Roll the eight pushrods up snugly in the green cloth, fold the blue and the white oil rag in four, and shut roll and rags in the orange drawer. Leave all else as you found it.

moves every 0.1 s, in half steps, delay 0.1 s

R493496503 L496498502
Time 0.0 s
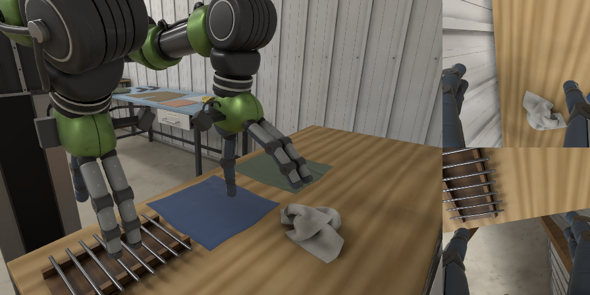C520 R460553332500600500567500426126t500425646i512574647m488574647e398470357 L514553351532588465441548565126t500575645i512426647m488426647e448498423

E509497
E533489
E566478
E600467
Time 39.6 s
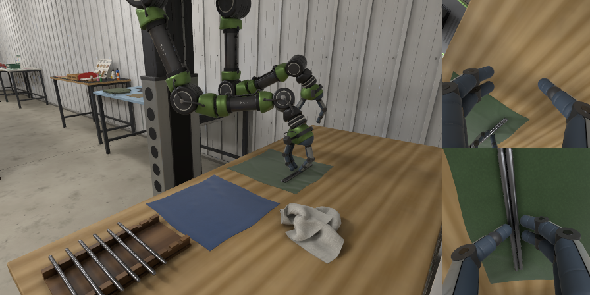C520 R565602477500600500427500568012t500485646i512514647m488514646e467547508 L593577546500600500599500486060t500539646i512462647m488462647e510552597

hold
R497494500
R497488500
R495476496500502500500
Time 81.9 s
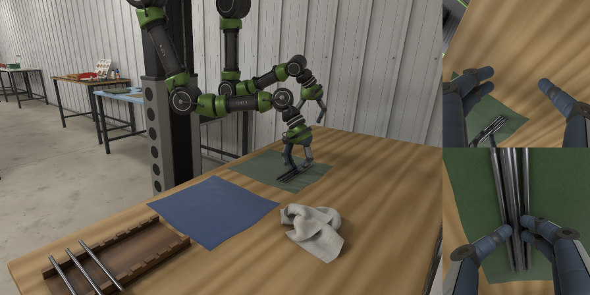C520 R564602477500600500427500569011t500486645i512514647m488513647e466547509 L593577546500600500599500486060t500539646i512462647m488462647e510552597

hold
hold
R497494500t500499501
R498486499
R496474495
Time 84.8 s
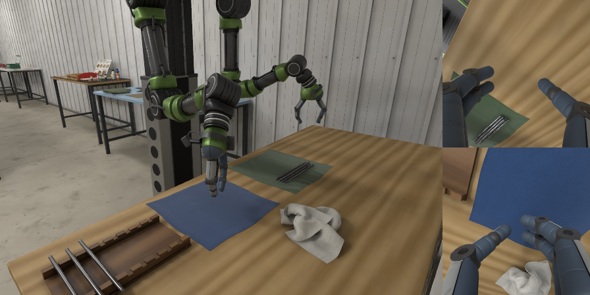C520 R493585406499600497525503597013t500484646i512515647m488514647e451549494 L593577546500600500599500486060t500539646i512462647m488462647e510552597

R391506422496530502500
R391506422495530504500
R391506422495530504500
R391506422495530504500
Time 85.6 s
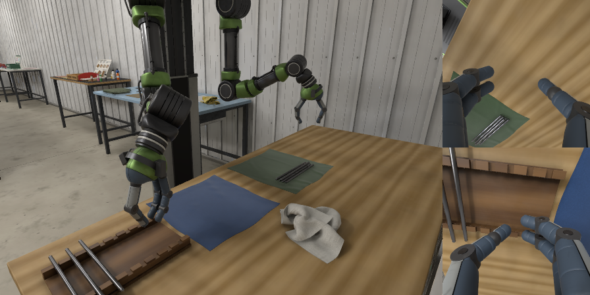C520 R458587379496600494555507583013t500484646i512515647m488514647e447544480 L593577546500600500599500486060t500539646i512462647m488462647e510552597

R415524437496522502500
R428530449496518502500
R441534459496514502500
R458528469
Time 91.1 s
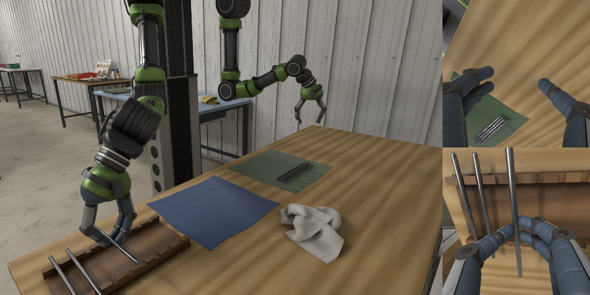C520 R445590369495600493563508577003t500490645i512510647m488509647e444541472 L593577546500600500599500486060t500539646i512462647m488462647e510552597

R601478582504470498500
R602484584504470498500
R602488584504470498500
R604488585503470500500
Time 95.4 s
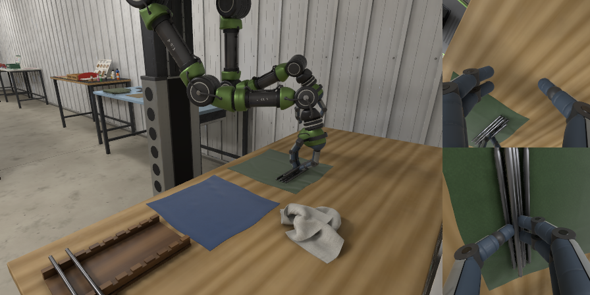C520 R566600476478595521431469565003t500490645i512510647m488509647e484538501 L593577546500600500599500486060t500539646i512462647m488462647e510552597

hold
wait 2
R497502500
R499504502
R499506502
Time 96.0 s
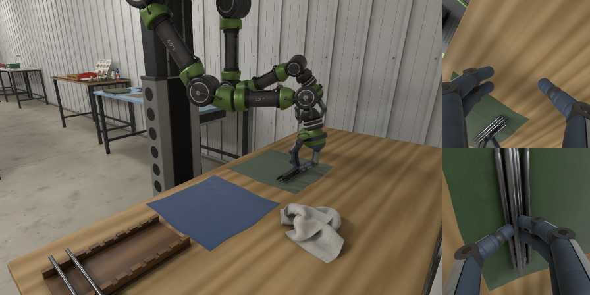C520 R566600475478595521431469565003t500489645i512509647m488509647e483539501 L593577546500600500599500486060t500539646i512462647m488462647e510552597

hold
R497502500
hold
hold
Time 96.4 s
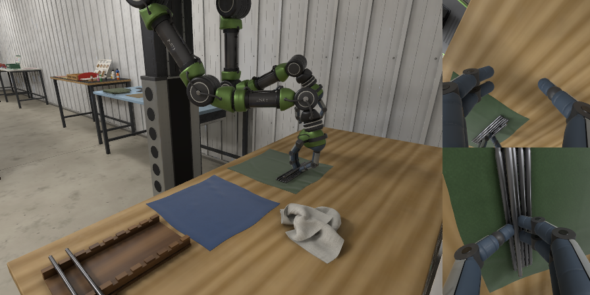C520 R566601476478595521431469565003t500489645i512509647m488509647e484538501 L593577546500600500599500486060t500539646i512462647m488462647e510552597

hold
hold
Rt500508497i500492496m500491496
Rt500503499i500497499m500497499
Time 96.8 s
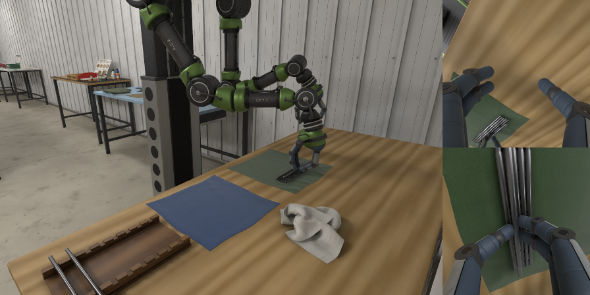C520 R566601475478595521431470565003t500489645i512509647m488509647e483538501 L593577546500600500599500486060t500539646i512462647m488462647e510552597

Rt500499500i500501500m500501500
Rt500498500i500502500m500502500
Rt500496500i500503500m500503500
hold
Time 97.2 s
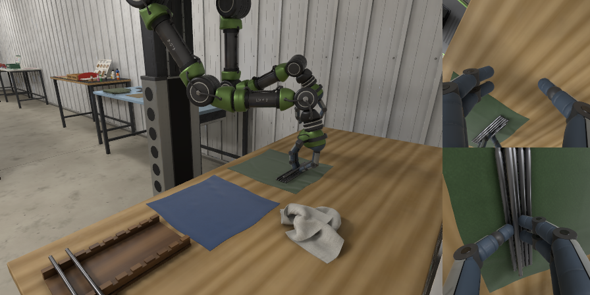C520 R566601475478595521431470565006t500488645i512511647m488511647e483538501 L593577546500600500599500486060t500539646i512462647m488462647e510552597

hold
Ri500502500m500502500
hold
hold
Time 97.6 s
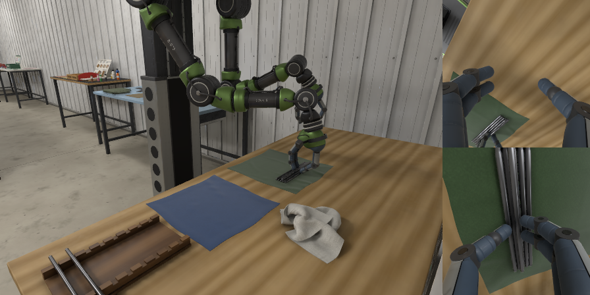C520 R566602476478595521431469565011t500485645i512513647m488513647e483539501 L593577546500600500599500486060t500539646i512462647m488462647e510552597

hold
hold
hold
R498494499
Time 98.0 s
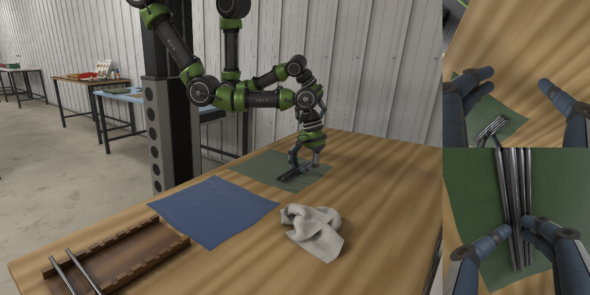C520 R566602476478595521431469565012t500485645i512515647m488514647e483538501 L593577546500600500599500486060t500539646i512462647m488462647e510552597

R498486499
R495474496498500499500
R492464494495502496500
R481458486489506492500
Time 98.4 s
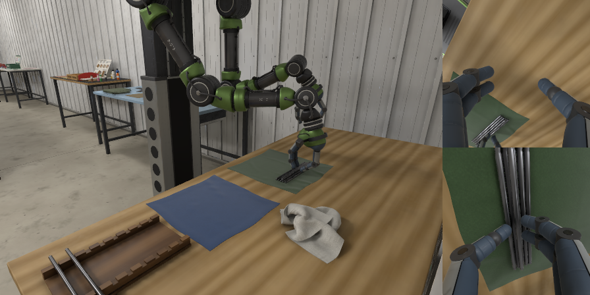C520 R566600475478595521431470565012t500485645i512515647m488514647e483539501 L593577546500600500599500486060t500539646i512462647m488462647e510552597

R471458476484510485500
R459460465478514479500
R449462455474518475500
R440466443472524477500
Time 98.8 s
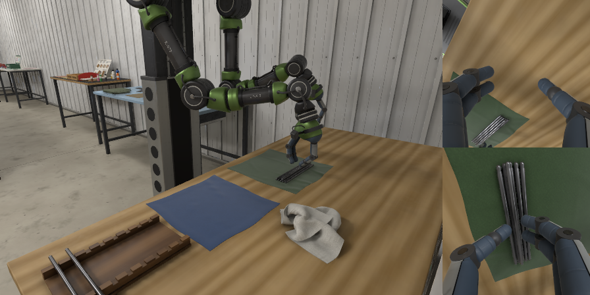C520 R563594472485598514432480570012t500485645i512515647m488514647e477542503 L593577546500600500599500486060t500539646i512462647m488462647e510552597

R433470435476528479500
R426474425482536487500
R418478416490542493500
R413480410495546496500
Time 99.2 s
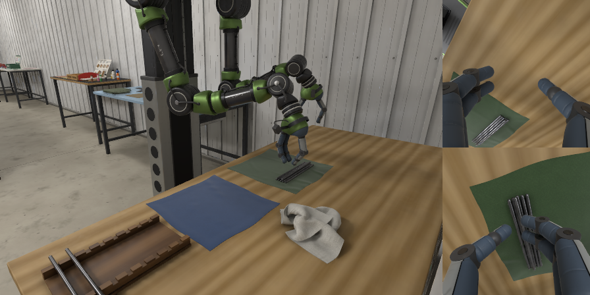C520 R554589463497600503440496580012t500485645i512515647m488514647e464548505 L593577546500600500599500486060t500539646i512462647m488462647e510552597

R409482405498548499500
R406482405497548500500
R406482405499550502500
R406482405499548502500
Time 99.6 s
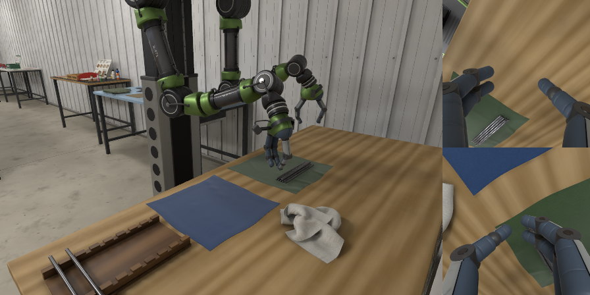C520 R539586446500600500465500594012t500485645i512515647m488514647e459549503 L593577546500600500599500486060t500539646i512462647m488462647e510552597

R404484404499548502500
R403488406499544502500
R399492408497540500500
R397498411496536502500
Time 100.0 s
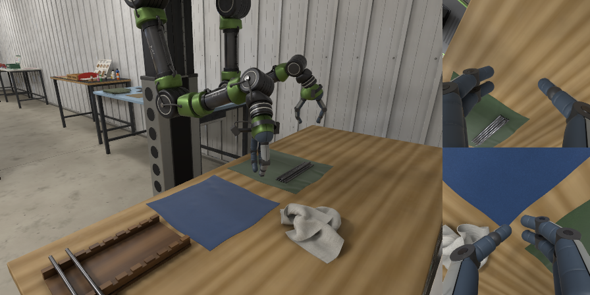C520 R526584433500600500488500599012t500485645i512515647m488514647e456549500 L593577546500600500599500486060t500539646i512462647m488462647e510552597

R393502413496532502500
R392504414496530502500
R391506416496528502500
R391506416496528502500
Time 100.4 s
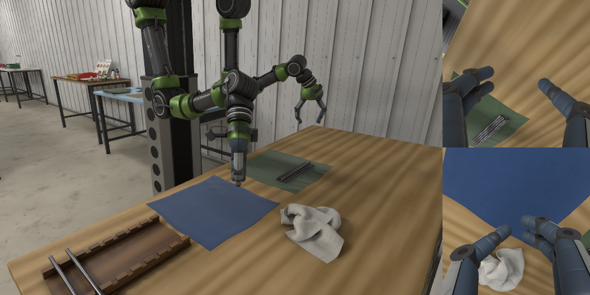C520 R507584416500600499510501599012t500485645i512515647m488514647e453549497 L593577546500600500599500486060t500539646i512462647m488462647e510552597

R392506414496528502500
R392506414496528502500
R390506413496528502500
R389506415496528502500
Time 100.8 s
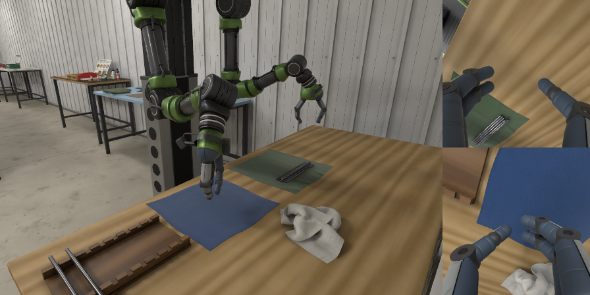C520 R490585402499600497525503597012t500485645i512515647m488514647e451548492 L593577546500600500599500486060t500539646i512462647m488462647e510552597

R391504416494530501500
R391506416494530501500
R392506414496530502500
R392506414496528502500
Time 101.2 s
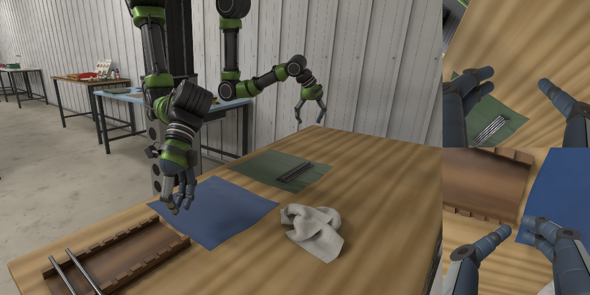C520 R473586388498600496541505591012t500485645i512515647m488514647e449546485 L593577546500600500599500486060t500539646i512462647m488462647e510552597

R392504414496528502500
R392506417496528502500
R395508420495526504500
R403516426495524504500
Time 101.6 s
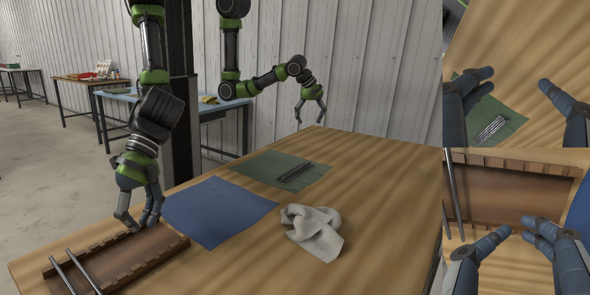C520 R455587374496600495555506583012t500485645i512515647m488514647e447542475 L593577546500600500599500486060t500539646i512462647m488462647e510552597

R413522433496522502500
R426530442496518502500
R440534453496514502500
R457530468496510502500
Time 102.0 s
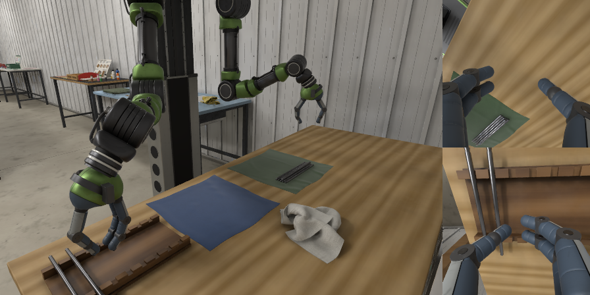C520 R441591362494600494565509576012t500485645i512515647m488514647e444537465 L593577546500600500599500486060t500539646i512462647m488462647e510552597

R471522478
hold
R492504497499502502500
hold
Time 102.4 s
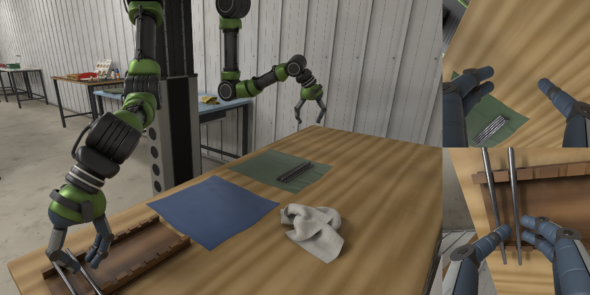C520 R435595357493600493568510573012t500485645i512515647m488514647e442534460 L593577546500600500599500486060t500539646i512462647m488462647e510552597

hold
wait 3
R500496503
R502496504
hold
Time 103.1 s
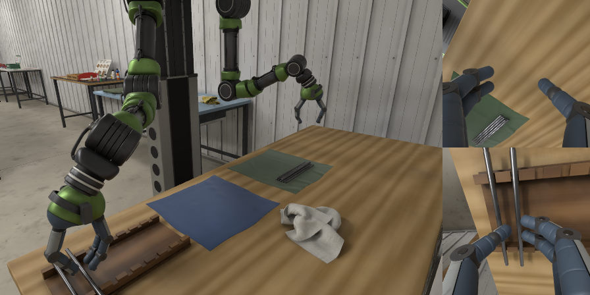C520 R434596357493599493568511572012t500485645i512515647m488514647e442534459 L593577546500600500599500486060t500539646i512462647m488462647e510552597

hold
hold
R499502504
R499508504
R499516504
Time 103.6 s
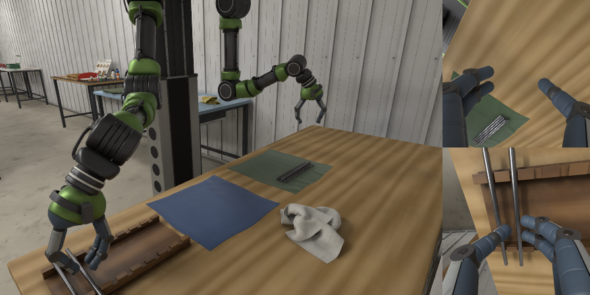C520 R435596357493599493568511572012t500485645i512515647m488514647e442534460 L593577546500600500599500486060t500539646i512462647m488462647e510552597

R499522504
R499520504498500499500
R499518504
hold
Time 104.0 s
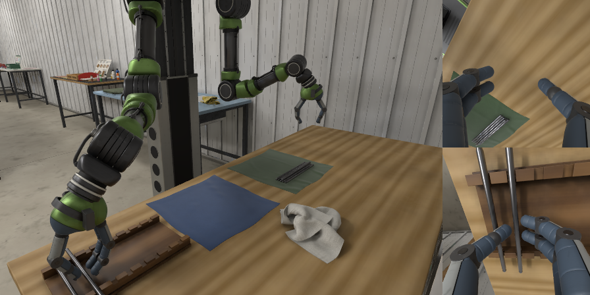C520 R435599357493599492568510572012t500485645i512515647m488514647e442534459 L593577546500600500599500486060t500539646i512462647m488462647e510552597

hold
hold
hold
Rt500503501i500495500m500495500
Rt500504501m500494500
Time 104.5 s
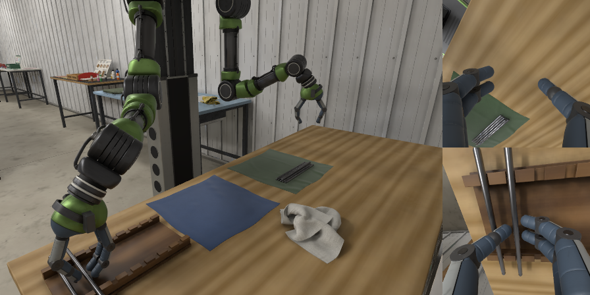C520 R435601357493599492568511572012t500485645i512515647m488514647e442534460 L593577546500600500599500486060t500539646i512462647m488462647e510552597

Ri500494500
Rt500506500i500494500m500494500
Rt500502499i500499499m500498499
Rt500507497i500496498m500495498
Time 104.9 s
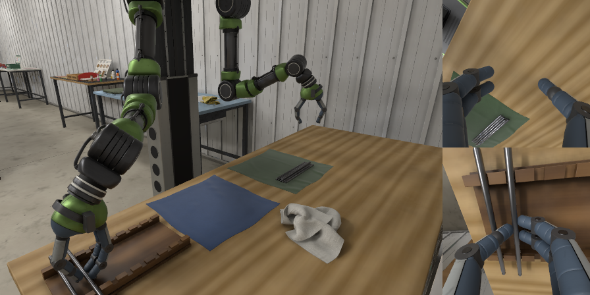C520 R435600357493599492568511572005t500488647i512510648m488510648e442534460 L593577546500600500599500486060t500539646i512462647m488462647e510552597

Rt500511494i500492496m500491496
Rt500514493i500489495m500489495
hold
Ri500489495m500488494
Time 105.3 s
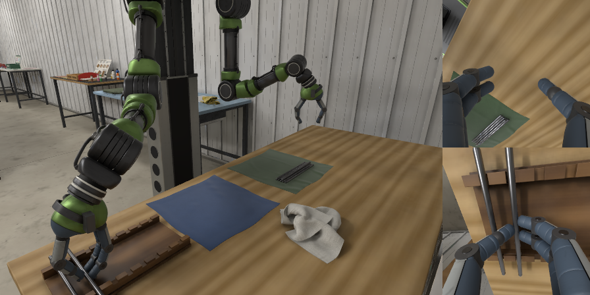C520 R435601357493599492568510572003t500490645i512510647m488510647e442534460 L593577546500600500599500486060t500539646i512462647m488462647e510552597

Rt500512495m500488495
hold
hold
R500494503
R500488503
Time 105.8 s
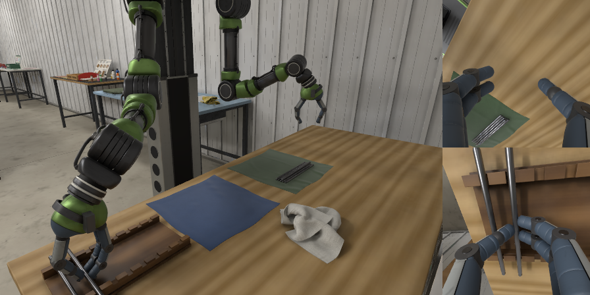C520 R435601357493599492568510572003t500490645i512510647m488509647e442534460 L593577546500600500599500486060t500539646i512462647m488462647e510552597

R502476504
R507466508500498500500
R520452517501494498500
R534444531504488498500
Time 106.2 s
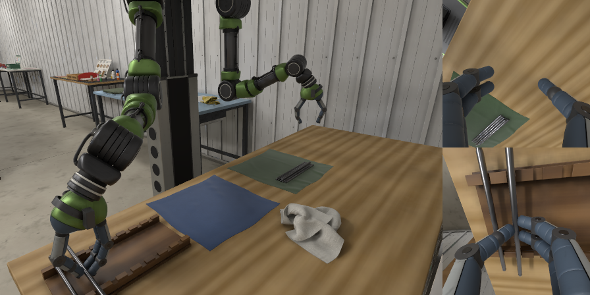C520 R435598357493599492568511572003t500490645i512510647m488509647e442534460 L593577546500600500599500486060t500539646i512462647m488462647e510552597

R554440548505482496500
R572444561505478496500
R587456575504474498500
R596470582504472498500
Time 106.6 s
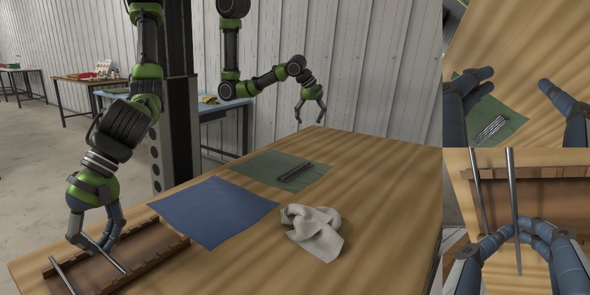C520 R442589363495600494562508578003t500490645i512510647m488509647e444538466 L593577546500600500599500486060t500539646i512462647m488462647e510552597

R601480588504472498500
R603486589504472498500
R603488589504472498500
R603490589503472500500
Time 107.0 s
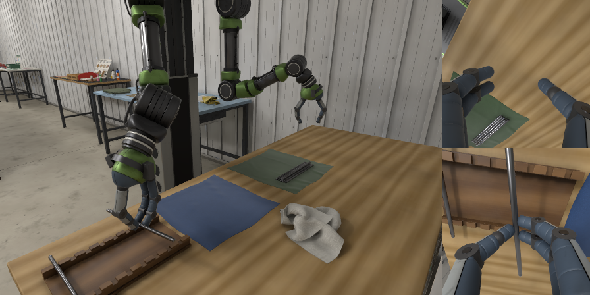C520 R458585376497600495549506587003t500490645i512510647m488509647e447544477 L593577546500600500599500486060t500539646i512462647m488462647e510552597

R603490589503470500500
R605490590503470500500
R606490589504470498500
R605490590504472498500
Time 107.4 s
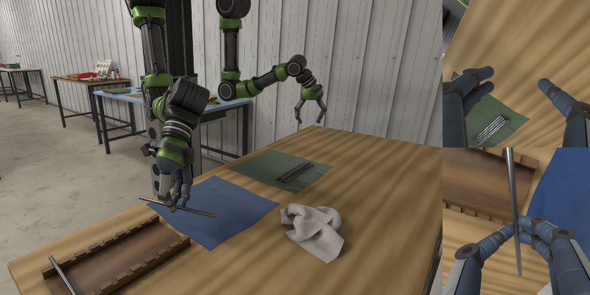C520 R473584389497600495537505593003t500490645i512510647m488509647e449547487 L593577546500600500599500486060t500539646i512462647m488462647e510552597

R603490589504472498500
R603490589504472498500
R603490589504472498500
R604490588503470500500
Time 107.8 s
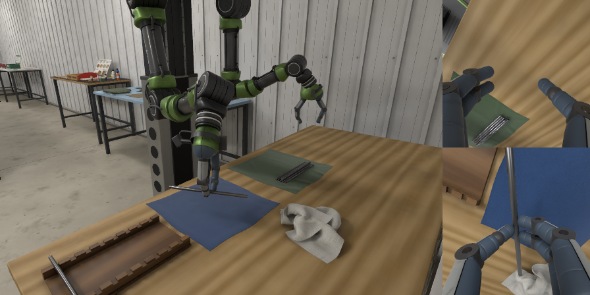C520 R492583405498600497519503598003t500490645i512510647m488509647e451549494 L593577546500600500599500486060t500539646i512462647m488462647e510552597

R604488588503470500500
R603490589503470500500
R602490591502472497500
R601494592502470497500
